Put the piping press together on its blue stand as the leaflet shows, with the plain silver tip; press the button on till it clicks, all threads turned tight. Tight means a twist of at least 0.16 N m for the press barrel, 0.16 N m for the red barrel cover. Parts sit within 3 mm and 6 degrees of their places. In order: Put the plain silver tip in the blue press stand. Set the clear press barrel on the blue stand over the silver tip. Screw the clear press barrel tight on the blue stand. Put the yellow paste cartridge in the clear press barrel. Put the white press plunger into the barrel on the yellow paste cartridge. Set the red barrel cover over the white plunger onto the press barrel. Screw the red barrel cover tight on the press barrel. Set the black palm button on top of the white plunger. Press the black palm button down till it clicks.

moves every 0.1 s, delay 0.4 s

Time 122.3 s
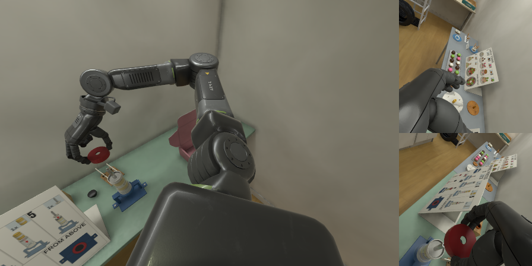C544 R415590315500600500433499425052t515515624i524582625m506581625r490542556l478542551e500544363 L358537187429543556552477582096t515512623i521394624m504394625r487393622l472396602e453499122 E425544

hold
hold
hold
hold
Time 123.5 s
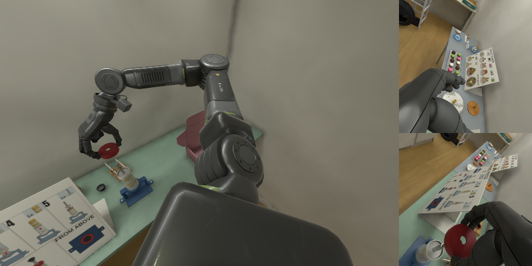C543 R430590327500600500423500436052t515515624i524582625m506581625r490542556l478542551e522544362 L354537208438543566563477574096t515512623i521394624m504394625r487393622l472396602e439499130 E433544

E560497
hold
hold
hold
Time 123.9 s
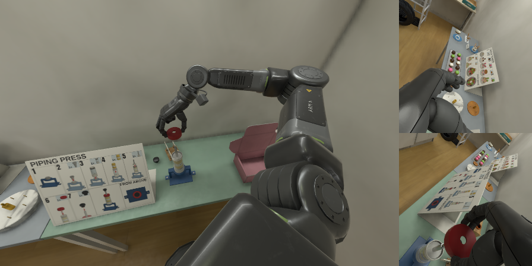C542 R488591348500600500401500483052t515515624i524582625m506581625r490542556l478542551e585545332 L363538283480543588592477532096t515512623i521394624m504394625r487393622l472396602e399500173 E463542

hold
hold
hold
R499505499
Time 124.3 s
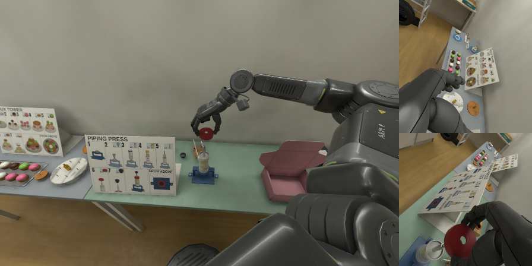C542 R507591348500600500400500498052t515515624i524582625m506581625r490542556l478542551e600545318 L373538303493543590596477518096t515512623i521394624m504394625r487393622l472396602e391500189 E472542

R498512499
R497522499
R497529500
R498532500
R499529499
R499523499
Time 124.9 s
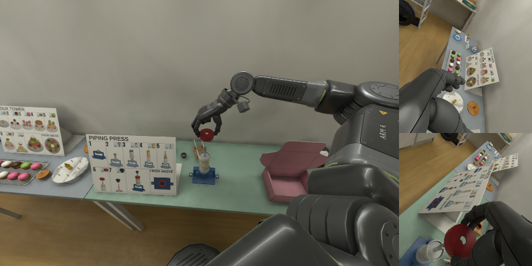C542 R506594348500600500400500498052t515515624i524582625m506581625r490542556l478542551e600546318 L373538303493543590596477518096t515512623i521394624m504394625r487393622l472396602e391500189 E472542

R499517499
R500509500
R500503500
hold
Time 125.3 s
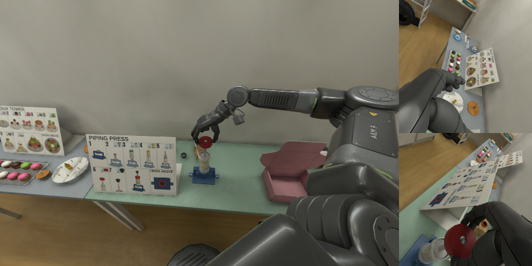C542 R506606348500600500400500498052t515515624i524582625m506581625r490542556l478542551e599549319 L373538303493543590596477518096t515512623i521394624m504394625r487393622l472396602e391500189 E472542

hold
R500500499
R500503499
R500505499
